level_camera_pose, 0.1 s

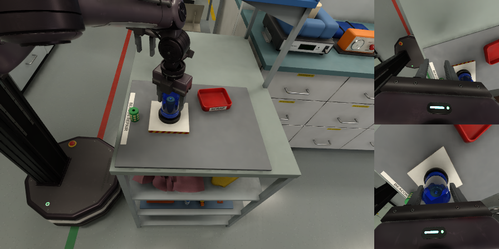R 0 492 473, 0 100 0, 90 0 -44, 67. L -100 422 651, 0 100 0, 94 0 -34, 40. Base. Camera 1436, 9 79 61, 99 -11 0
R500623368500600500590500456067 L475605413500600500594500466040 B500500500

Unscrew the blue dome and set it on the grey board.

R500623368500600500590500456051 L475605413500600501594500466040
